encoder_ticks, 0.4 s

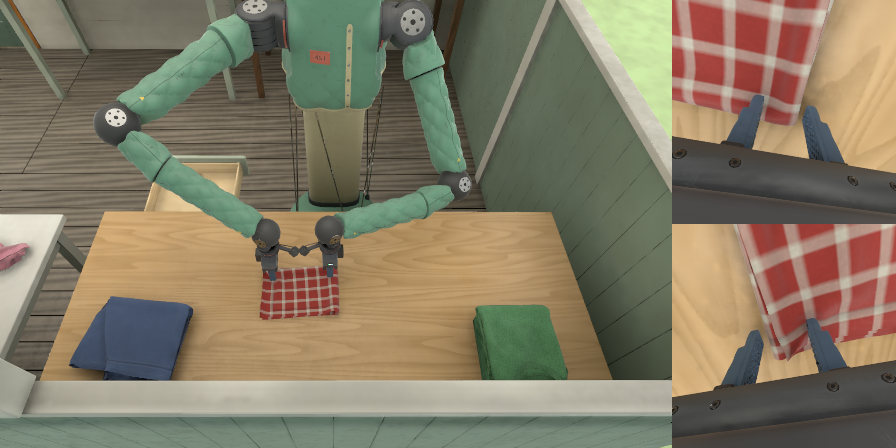R joints 87 43 -121 108 72 -59 -22, 689 -204 848, 5 0 -100, 100 6 5, 48. L joints 40 23 -62 103 43 -100 -24, 677 -14 847, 6 0 -100, -100 -5 -6, 44. Torso joints 816. Base. Camera 1388 1 2116, -57 0 -82, 0 100 1
3034,2539,674,3279,2863,1379,1803,48,2505,2305,1343,3219,2532,913,1779,44,816,0,0,2048

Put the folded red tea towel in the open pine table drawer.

3027,2531,663,3269,2856,1394,1807,48,2498,2305,1338,3209,2523,928,1776,44,815,0,0,2048
